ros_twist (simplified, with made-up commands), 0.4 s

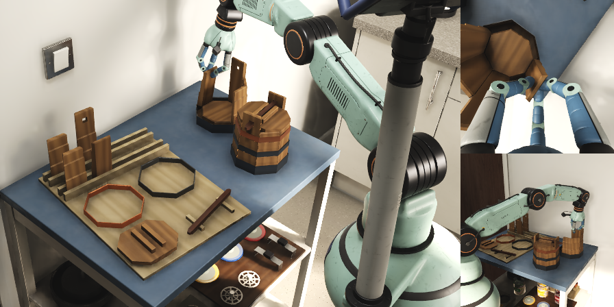R 684 -209 143, 16 15 -97, 99 1 17, 4, tips 0 -13 146, 5 7 143, -6 6 143. Base. Camera -325 1044 1079, 47 -64 -61, -77 -63 7

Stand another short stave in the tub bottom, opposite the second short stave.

twist: {linear: {x: 0.017, y: 0.001, z: -0.030}, angular: {x: 0.00, y: 0.00, z: 0.00}}
gripper: {position: 0.000}
thumb: {thumb_x: 0.000, thumb_y: 0.003, thumb_z: -0.002}
index: {index_x: -0.005, index_y: -0.004, index_z: -0.002}
middle: {middle_x: 0.003, middle_y: -0.001, middle_z: -0.003}
cmd_vel: {linear: {x: 0.000, y: 0.000}, angular: {z: 0.000}}
